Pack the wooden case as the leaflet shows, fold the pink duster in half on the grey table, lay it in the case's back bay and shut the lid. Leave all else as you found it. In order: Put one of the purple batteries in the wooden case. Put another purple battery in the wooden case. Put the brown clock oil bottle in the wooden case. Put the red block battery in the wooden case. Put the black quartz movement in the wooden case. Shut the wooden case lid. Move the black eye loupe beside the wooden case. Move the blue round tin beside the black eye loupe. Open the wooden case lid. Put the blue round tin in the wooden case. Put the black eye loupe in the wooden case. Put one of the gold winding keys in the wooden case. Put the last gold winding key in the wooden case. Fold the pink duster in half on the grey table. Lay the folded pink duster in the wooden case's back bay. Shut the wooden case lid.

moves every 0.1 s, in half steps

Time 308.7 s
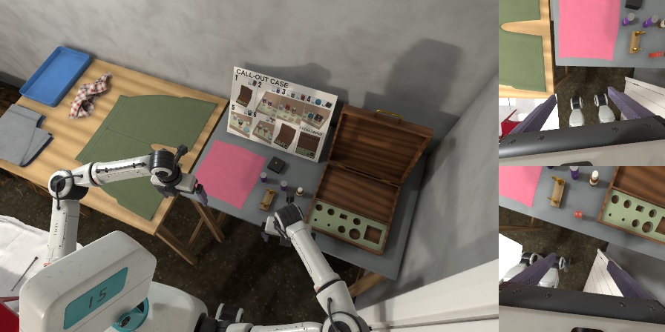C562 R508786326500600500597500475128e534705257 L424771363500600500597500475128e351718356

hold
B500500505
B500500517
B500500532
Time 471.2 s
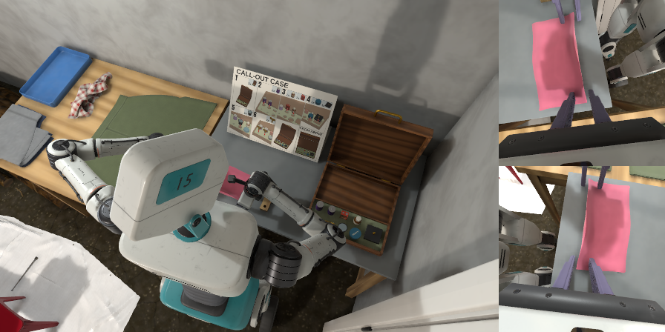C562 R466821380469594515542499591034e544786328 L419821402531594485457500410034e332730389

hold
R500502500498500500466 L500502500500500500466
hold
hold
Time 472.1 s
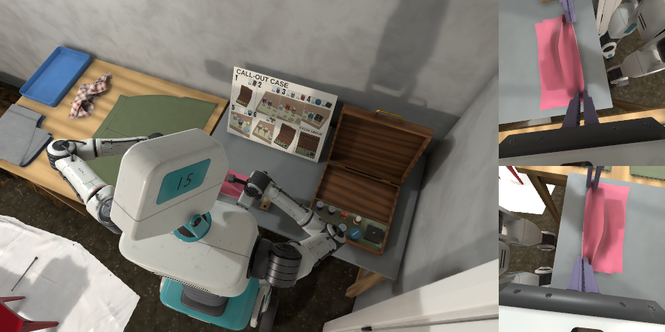C562 R466821380469594515542500591003e543786329 L419821402532594486457501410008e331730389

R504482504500500498500 L500480504502500500500
R505460509504500496500 L503458510504500498500
R508446519515500494500 L510446521515500496500
R513442528523500488500 L513444530523500490500
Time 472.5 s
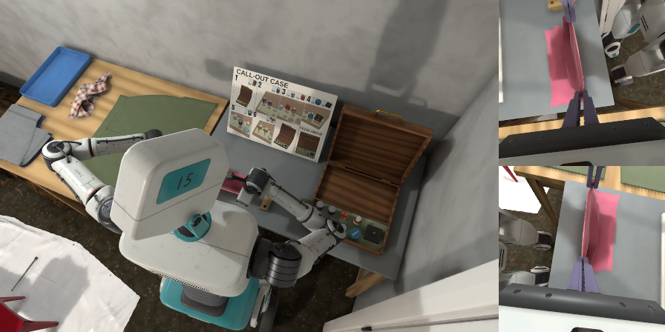C562 R468812383472593522542491590002e543784332 L420812405534594493458509410008e330729387

R517442532528500485500 L515442534530500487500
R516442534530500485500 L515442534530500485500
R518440536532500485500 L518440534532500485500
R520440538532500485500 L518440536532498485500
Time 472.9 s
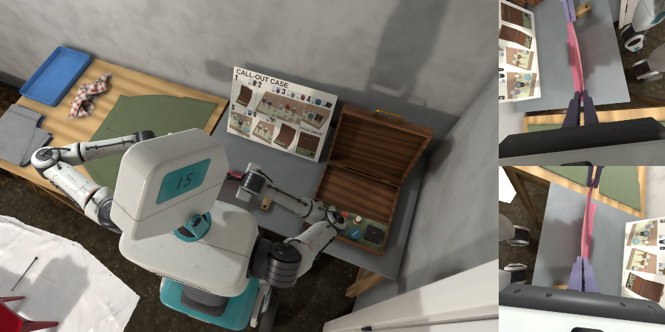C562 R471799391482588544540466585002e544779339 L424799413544588515460534415008e324727380

R525440545532498485500 L522440541530498485500
R531440552530496485500 L527440545530496485500
R542442563530494487500 L537442552530494487500
R549444572527492489500 L542444557529492489500e518486524
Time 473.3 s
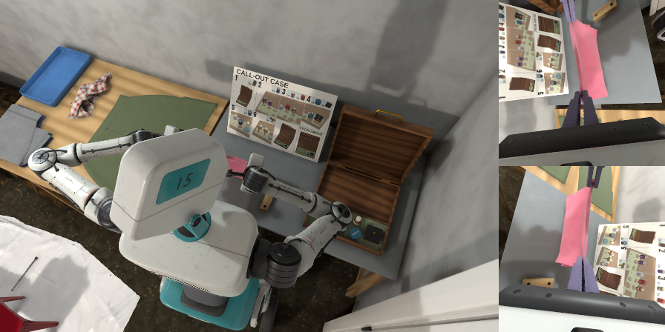C562 R479786403489578562532444576002e548772342 L431786424552578535468556424007e323726379

R552448576525490491500 L544450557525490491500
R552454574523490490500 L542454555521488490500
R544462561521492492500 L535464546517490492500
R533472546515494496500 L526472535515494496500
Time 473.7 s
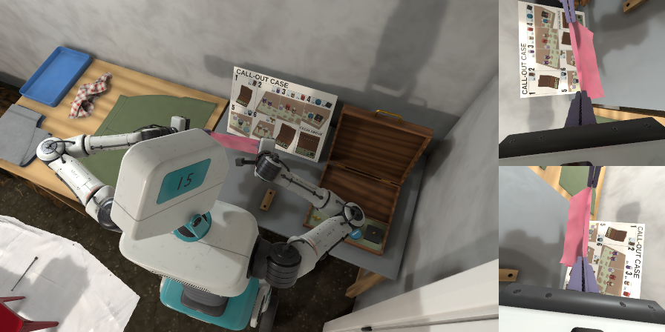C562 R488777417489569571524432569002e556765339 L439777434553569549476568431002e329724386

R518486524508496497500 L514484518508496497500
R505496507 L503494506
hold
hold
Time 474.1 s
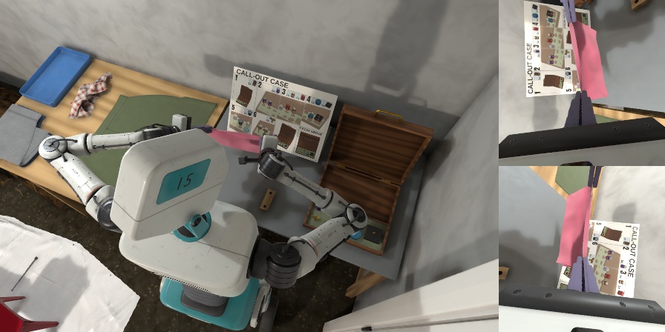C562 R490775420488566574522429567002e558764338 L441775436554566552478571433002e331724388

hold
hold
hold
hold
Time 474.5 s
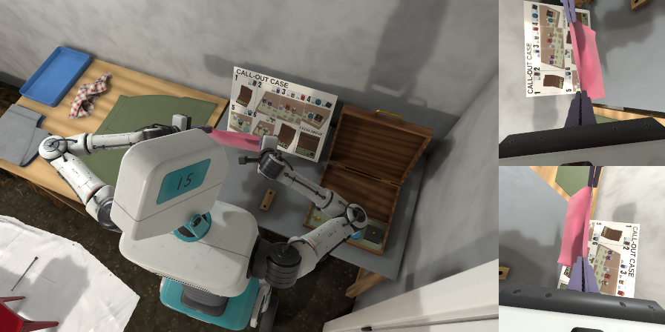C562 R490775420488567574522429567002e558764338 L441775436554566552478571433002e331724388

Re486522499
Re462552496
Re446568494
Re436568495
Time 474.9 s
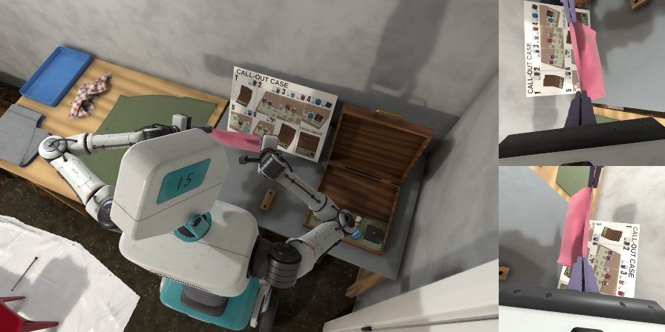C562 R490775420488567573522430568002e551774337 L441775436554566552478571433002e331724388

Re430566495
Re424560494
Re418554495
Re414548495
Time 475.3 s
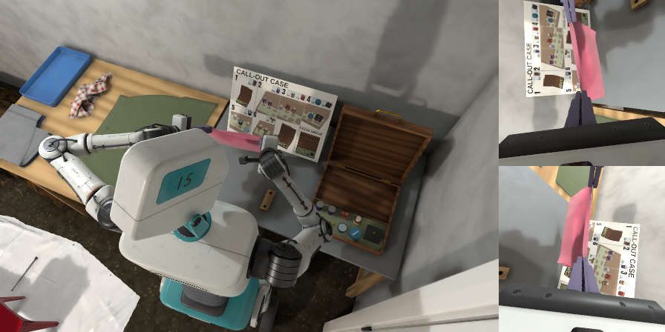C562 R490775420487567574522429567002e534787336 L441775436554566552478571433002e331724388

Re412542495
Re408534494
Re422524496
hold
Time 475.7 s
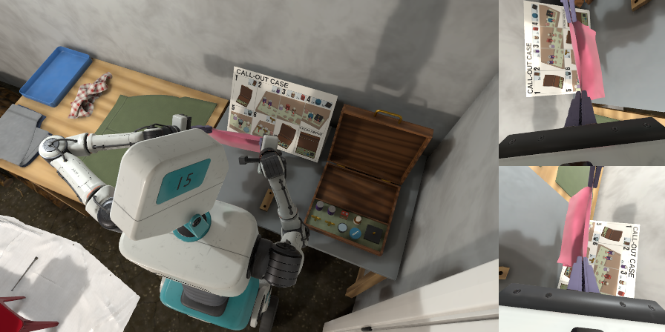C562 R490775420488566574522429567002e516795335 L441775436554566552478571433002e331724388

R502500500500502500500
hold
R500500500
hold
B500500496
